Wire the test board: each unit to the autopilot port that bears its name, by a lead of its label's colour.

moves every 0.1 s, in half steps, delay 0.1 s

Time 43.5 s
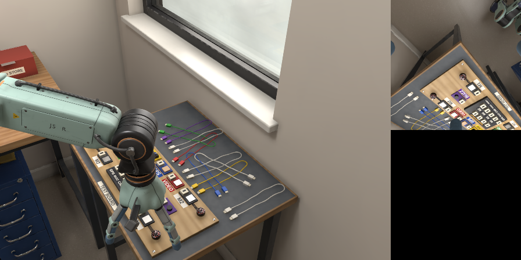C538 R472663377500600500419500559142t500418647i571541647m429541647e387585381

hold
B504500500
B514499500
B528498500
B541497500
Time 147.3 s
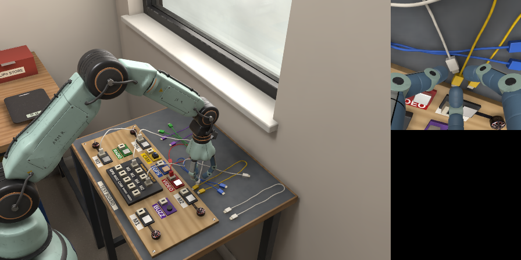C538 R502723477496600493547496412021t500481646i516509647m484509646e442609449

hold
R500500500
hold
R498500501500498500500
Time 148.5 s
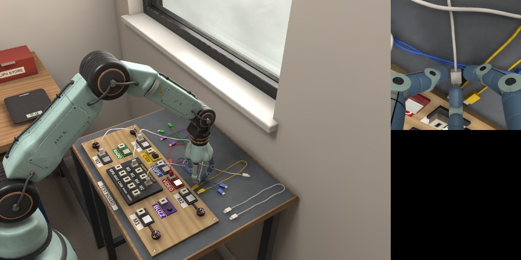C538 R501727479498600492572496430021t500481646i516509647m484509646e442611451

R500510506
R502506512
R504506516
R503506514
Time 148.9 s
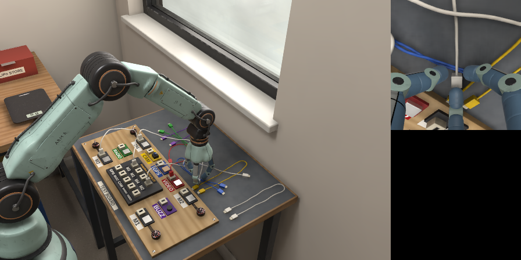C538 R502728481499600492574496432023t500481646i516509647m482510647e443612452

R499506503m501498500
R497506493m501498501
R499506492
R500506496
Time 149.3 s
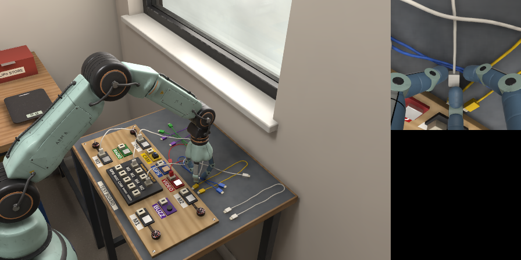C538 R502728481499600492574496433021t500481646i516509647m485509646e443613453

R500508500
R499506503
hold
Rm500501500
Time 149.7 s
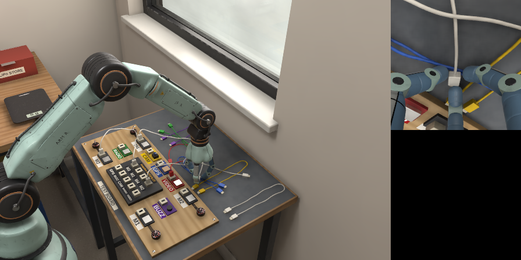C538 R502729481499600492574496432021t500481646i515509646m484509647e443613453

hold
Ri502500501
R498506501503500501500
R497506499510500498500
R497506497516500498500t500500501m500500499
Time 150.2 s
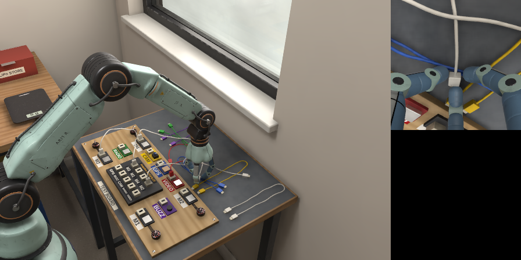C538 R502729481499600493574496432021t500482646i515510646m484509647e443613452

R497506497i503499501
R497506499504500500500i503498501
hold
hold
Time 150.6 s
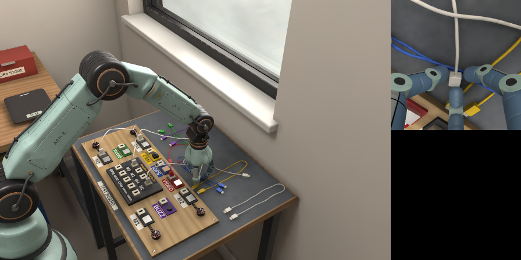C538 R502729481500600501574500432021t500482647i515510646m484509646e443610450

Ri503497502m500500501
hold
hold
R496506501t500504499i500496501m502499500
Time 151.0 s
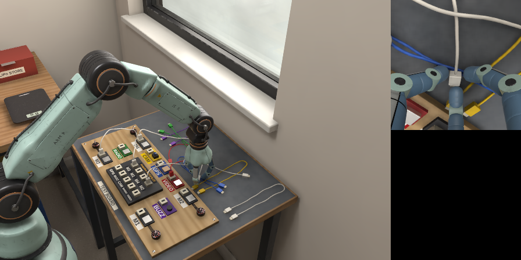C538 R502729481501600501574500432021t500482647i515510647m484509647e442610450

R494506502t500506499i496496500m504497500
Rt500506500m504497500
R496506501t500505500i500498499m505497500
R496498500t500499500m505497500
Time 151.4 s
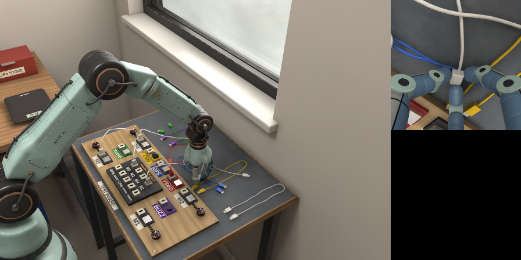C538 R501729481501600501574500432016t500486647i514511648m486508647e442610450

R496488500m506496499
R498478501t500505498i495495498m504497497
R501470502t500510496i490493495m508495494
R502474499t500512495i486492493m510494493
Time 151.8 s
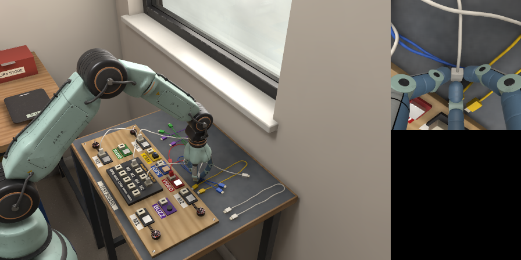C538 R501726481500600501574501432012t500486647i515509647m491505647e441609449

R502484499t500509496i489493494m506497496
R500492500i490492495m505497497
hold
hold
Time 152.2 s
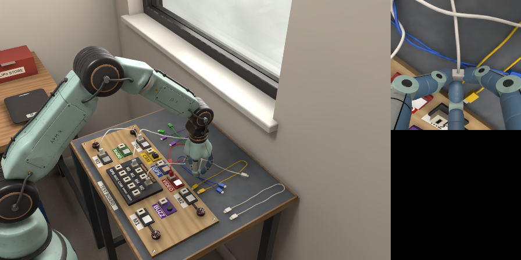C538 R501722481500600501574501432008t500488646i513510647m493504645e440607449

hold
R498490501500496500500
R496478501500490500500
R496474500500474500500
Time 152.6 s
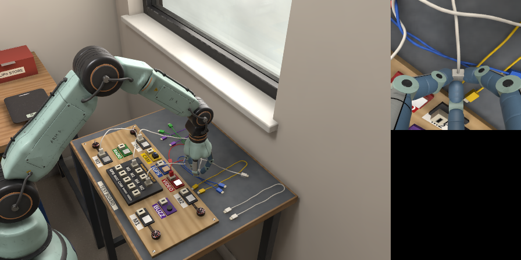C538 R501721481500600501574501433008t500488646i513510647m493504645e439606448

R494476500500456500500
R492476501500446500500
R489476500498442501500i490490494
R487476500498442501500t500510495i488490493m507496496
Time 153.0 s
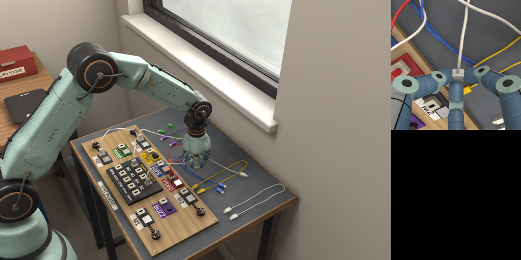C538 R499716481500600501591501458008t500488646i513510647m493504645e437603447

R485476501500444500500t500511495i487489492m508495495
R485478499500444500500t500511494i486489491m509495494
R483478500500442500500
R481480501500442500500
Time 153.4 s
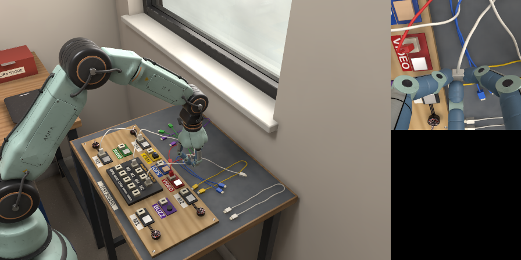C538 R496711481500600500600500501008t500489646i513509647m494504645e433600446

R481482501500444500500i487489492m508495495
R479482501500444500500
R477484502500442500500t500509495i489490493m506496496
R477484500500442500500t500511495i488489492m508495495
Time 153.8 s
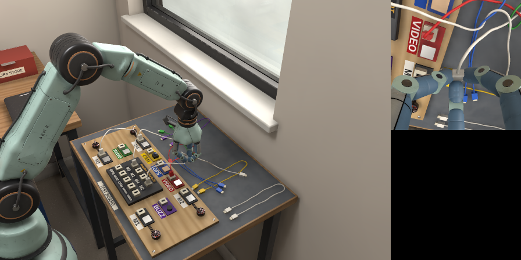C538 R492706481500600500590500543008t500489646i513509646m493504645e429597445

R477486500498442501500t500510495i489489493m506496496
R477488500498442501500t500509496i490490494m505497497
R475490501501444502500t500510495i489489493m506496496
R475490501501444502500t500509496i490490494m505497497
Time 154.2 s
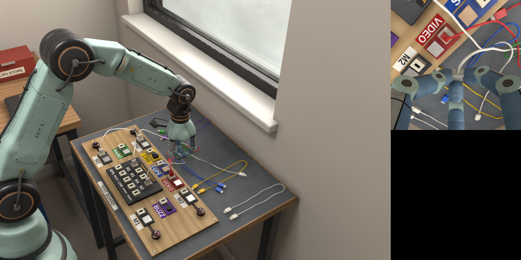C538 R487703482500600500563500578008t500488646i513509646m493504645e425594443

R474490499500442500500t500508496i491491494m504498497
R475492501500442500500
R473494502500442500500
R473496502500444500500
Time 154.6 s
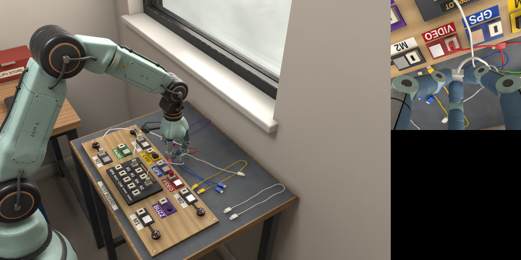C538 R481701482500600500524500597008t500488647i513509646m493504644e420591442

R472496500500444500500
R473498502500442500500
R473498502500442500500
R473500502501444502500
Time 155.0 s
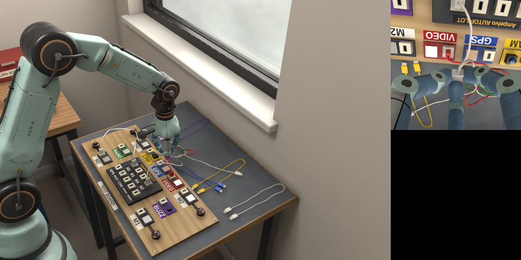C538 R475701482500600500480500598008t500488647i513509646m493504644e416588440

R472502500499444503500
R473502502496444501500
R473504502493442503500
R473504502489442504500t500509496i491490494m504498498
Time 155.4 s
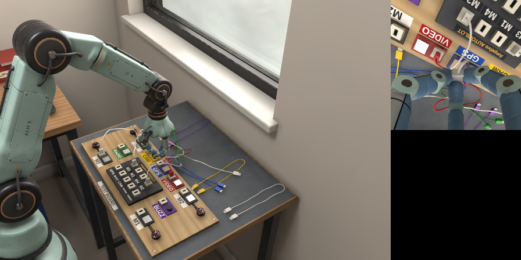C538 R469701482500600499440501580008t500488647i513509646m493504644e413587440

R475506501486444503500
R474510504485444501500
R474510504485442499500
R475512501486442497500
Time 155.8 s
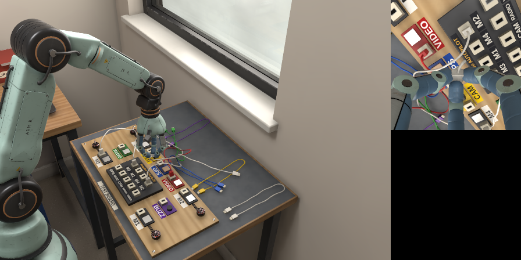C538 R463702482500599489412505546008t500488647i513509646m493504644e412587442

R475512501488444496500
R477512502488450496500
R479514501490458495500
R481516501495476498500
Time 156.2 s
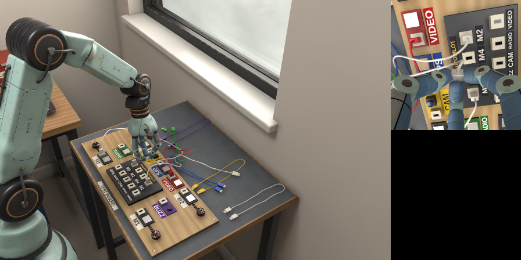C538 R458705482510598481401511505008t500488647i513509646m493504644e409587444

R481516501
R489510500500498500500
hold
R500500500
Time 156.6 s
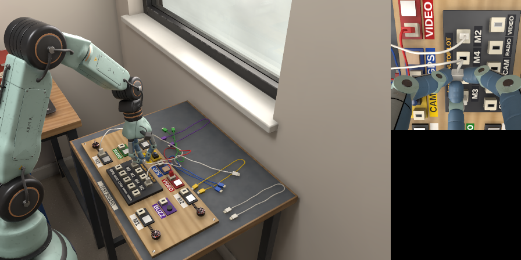C538 R454708482513597480401512493008t500488647i513509646m493504644e408587444

hold
R501502497
R502506489i492490495m502498499
R505514479m502499499
R507530472499500498500t500508496i493490495
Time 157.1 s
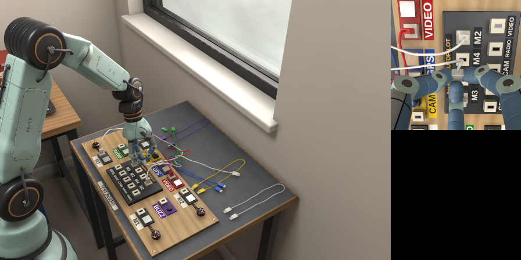C538 R454709481513597480401512493008t500488647i513509646m493504644e409587444

R506542470
R504540482497500499500i492491495m501499500
R502532493t500507497i491494496m504497498
R499524498
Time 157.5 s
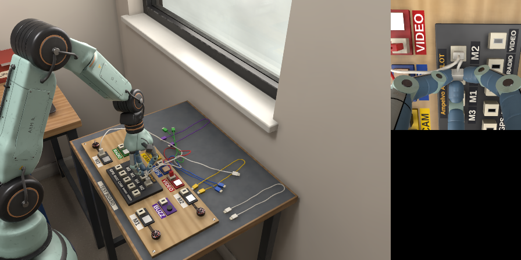C538 R456716476514597479401513493008t500488647i514509647m493504645e411589446

R499516498
R499508498
Rt500508496i491493495m504497497
Rt500509496i489492494m505497497
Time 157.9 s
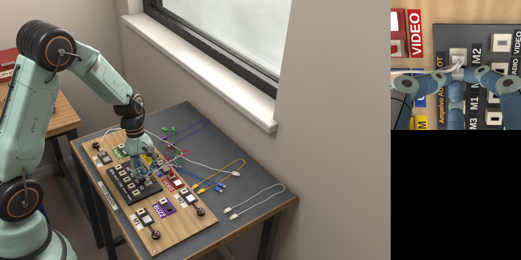C538 R456719476514597479401513493008t500488647i513509647m494503644e413590448

Rt500510495m506496496
Rm505497497
R499504503t500508496i490493495m504498498
R496502506i491494495m503498498
R494502507t500507497i492494496m502498499
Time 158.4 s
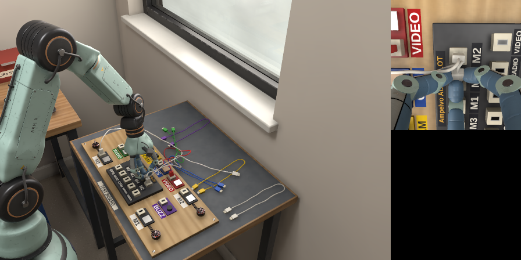C538 R455719476514597478401513493007t500488647i513509647m495503644e413590448

R495504508
R496502506504498505500i493494496m502499499
R498500505508498510500t500506498i494495497m501500500
R498500505511498511500t500507497i493494496m501499499
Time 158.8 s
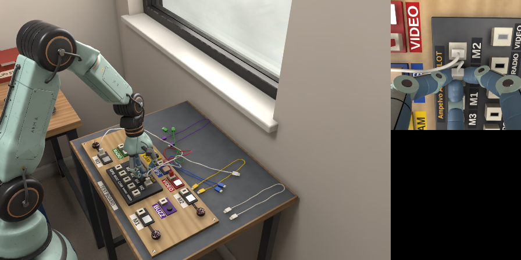C538 R455720477512597480401511493007t500488647i513509647m495503644e413590448

R500500504511496513500
R500500504511496513500i493494497
R500500504511498513500
R498500505509498514500
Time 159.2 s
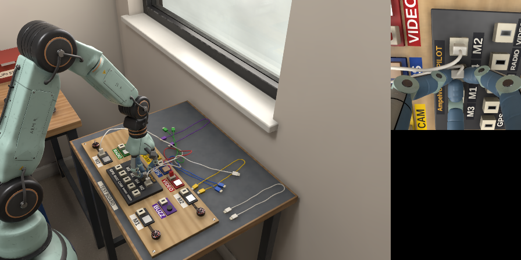C538 R454719478503599488400502491006t500488647i513509647m496502643e414590446

R498500505509498512500
R499500503507498508500
hold
hold
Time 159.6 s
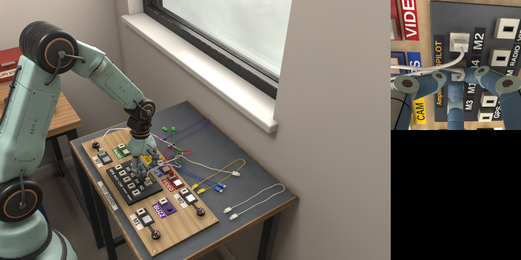C538 R454719479496600494401496489006t500488647i513510647m496502643e415590445

Rt500505498i496495497m498501501
Rt500507497i493494496m500500501
R499502503t500511495i488491493m505497497
R497502503501500497500t500513493i485489491m509495494
R497500503t500514492i483487489m510494493
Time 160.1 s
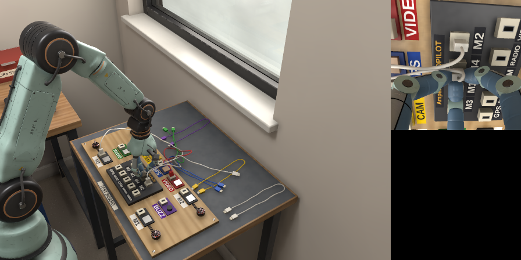C538 R454719479496600494401496489006t500489647i513510647m496502643e415590445

R497500503501502497500t500515492i483486489
R499504503501500497500
R498508501500494500500
R501510502494492513500
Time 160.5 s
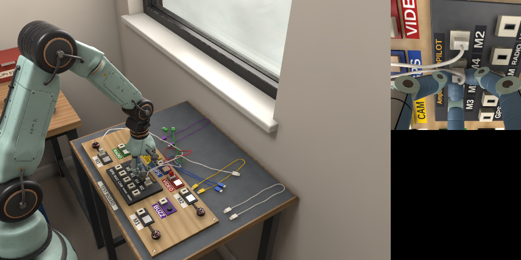C538 R454719479499600494401498489003t500489646i512511646m499501642e415590445

R503510503489494521500
R503510501491496516500
R500510500498496505500
R495510498507496491500
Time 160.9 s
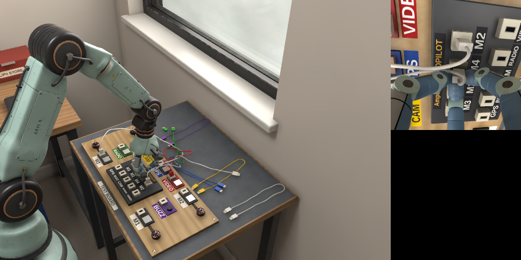C538 R454720479489599488402487485003t500489646i511511646m499501642e419593448

R492510496515496477500
R492510495517496472500
R492512495518496474500
R495512498511498485500
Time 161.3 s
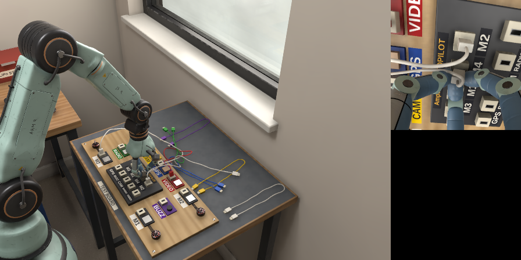C538 R454721479503600497402502481002t500489646i509511645m498500641e414589445

R499512498503500497500
R503514501493500511500
R504514500487500522500
R503512501487500522500
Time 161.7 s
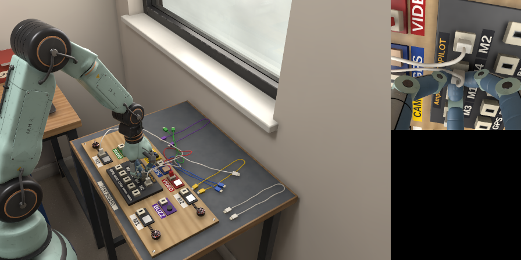C538 R453721479507600499402507480002t500489647i509511645m498501641e413588444

R500512500492502514500
R497514499503502497500
R497514497511500483500
hold
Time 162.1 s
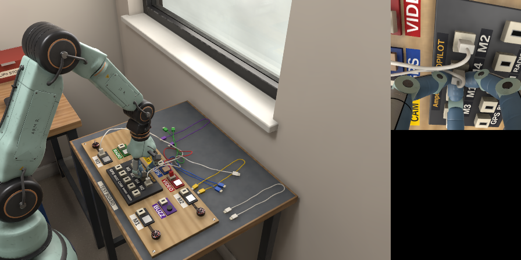C538 R454721479499600494402498481002t500489647i509511645m498501641e416590446

R498514501501500502500
hold
R500514500
hold
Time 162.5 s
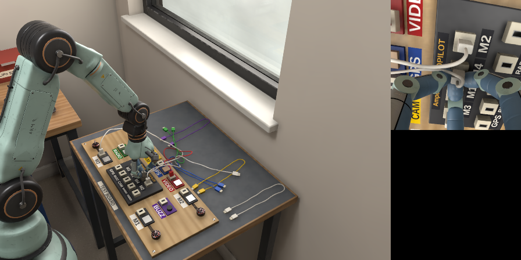C538 R453721479503600497402502480002t500489647i508511644m498500641e414589445

hold
R500510500t500513493i488489493m506497496
R500506500t500505496i495493497m498502500
R500502500t500496499i503498501m489507504
R500500500t500493500i506500502m486509505
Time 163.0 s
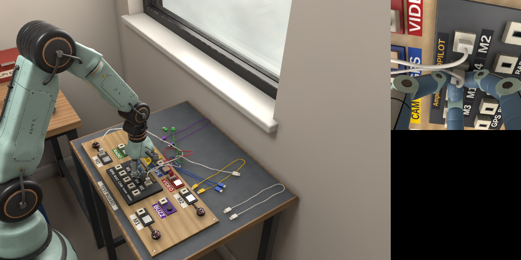C538 R453721479503600497402502480004t500488646i509511645m497501641e414589445

R500498500t500494500i507500502
R502492499i508499502
R502482499i507498502
R500472500i502498500
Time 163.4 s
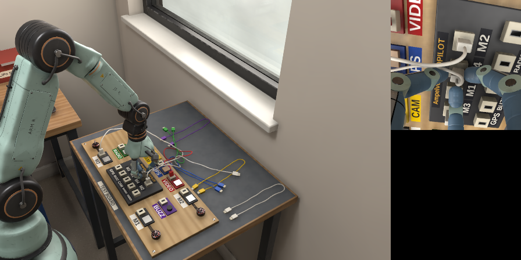C538 R453720479502600497402502480021t500481646i516510647m484509646e414589444

R499464503t500500501i499499500
R498456505500502500500
R501450502500508500500t500501500
R508448499500516500500
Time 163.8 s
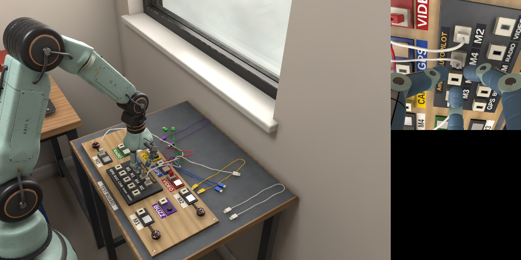C538 R453711480503600497402502482022t500481647i517509647m484509646e410586440

R512458498501534502500
R514474497501552502500
R516482498501560502500
R518486496501560502500
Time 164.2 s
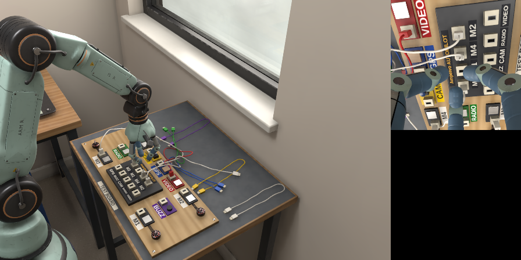C538 R456703479501600498401501512021t500482646i516509647m484509646e407584436

R521488494502558499500
R522490496502558499500
R522492496502560499500
R524496495502560499500
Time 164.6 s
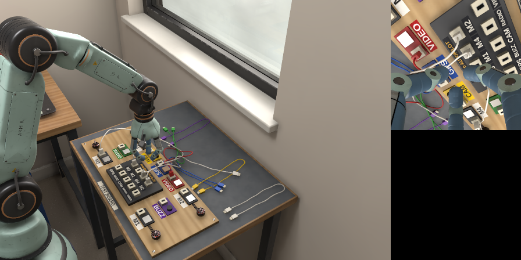C538 R460700478500600499416501554021t500482646i516509647m484509646e408584436

R526498495502558499500
R526498495502558499500
R524498495500558500500
R523500493500560500500
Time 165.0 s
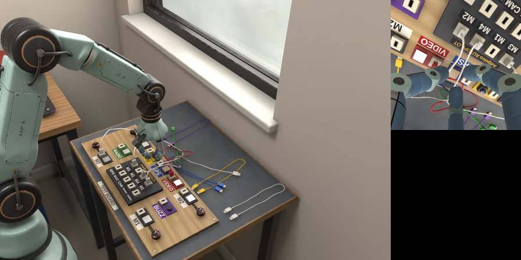C538 R466700477500600500448500586021t500482646i516509647m484509646e410584436

R524502495500560500500
R524500495500558500500
R524502495500558500500
R524502495500560500500
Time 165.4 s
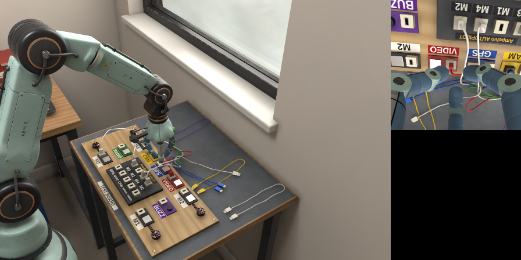C538 R471700476500600500492500600021t500482646i516509647m484509646e413586437

R524502495500560500500
R523502493500560500500
R524504495499558498500
R524504495499558498500
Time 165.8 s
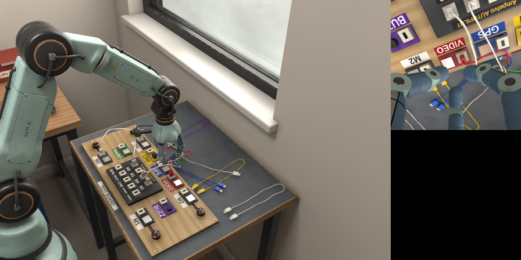C538 R476700475500600500537500593021t500482646i516509647m484509646e416587438

R524504495500558500500
R524504495500560500500
R524506495500560500500
R524506495500560500500
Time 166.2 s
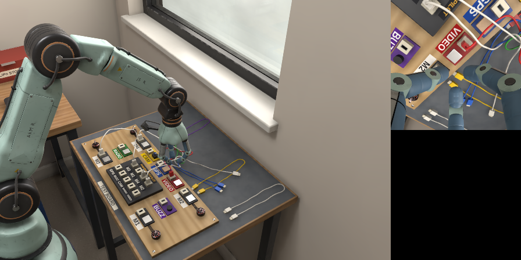C538 R482701474500600500574500567021t500482646i516509647m484509646e419589439

R523508493500558500500
R523510493500558500500
R522510496500558500500
R520512497500560500500
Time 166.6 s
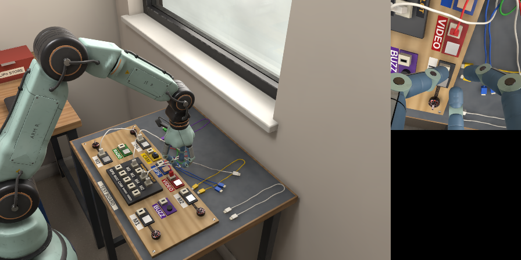C538 R487703473500600500596500528021t500482646i516509647m484509646e423591440

R520512497499560498500
R519514495499560498500
R519516495500558500500
R518516497499558498500
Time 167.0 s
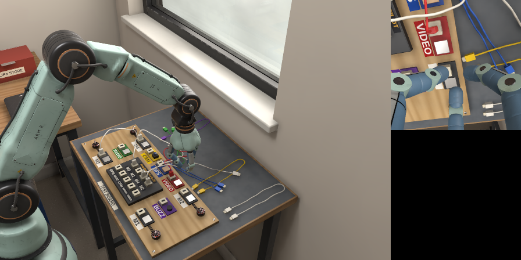C538 R491706472500600500598500482021t500482646i516509647m484509646e427594441

R516518498497560499500
R515520499496560500500
R514522497496560500500
R514522497496558500500
